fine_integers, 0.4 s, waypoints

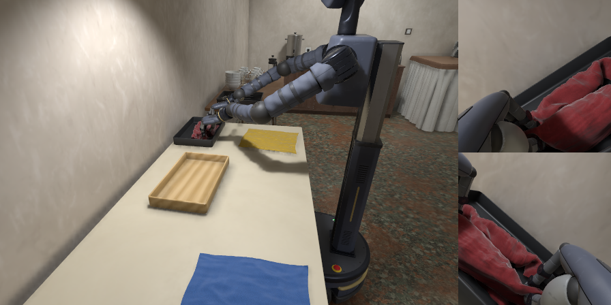R 717 -187 852, 28 17 -95, 88 35 32, 0, tips 13 35 125, 21 48 125, 3 48 126, -12 47 121, -28 90 109. L 693 -3 846, 31 -7 -95, -94 -13 -30, 0, tips 15 -38 125, 21 -51 126, 4 -49 126, -13 -47 121, -28 -49 109. Base. Camera 142 1292 1409, 27 -85 -44, -95 -30 -1
71662,-18653,85225,16621,24598,4519,0,1291,3496,12460,2091,4754,12466,341,4846,12608,-1238,4703,12136,-2815,9014,10894,69253,-322,84644,-22067,19653,-4294,0,1452,-3768,12533,2149,-5133,12590,419,-4928,12587,-1275,-4689,12121,-2759,-4895,10915,0,0,0

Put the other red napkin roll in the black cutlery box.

72700,-18526,84144,16753,24775,4220,0,1627,4848,12053,1971,4103,12159,414,4398,12370,-1246,4724,12146,-2777,9030,10904,70198,-256,83580,-22215,19751,-4125,0,1779,-6700,11238,1909,-3243,11789,450,-4196,12210,-1272,-4672,12113,-2773,-4969,10913,-2,0,0
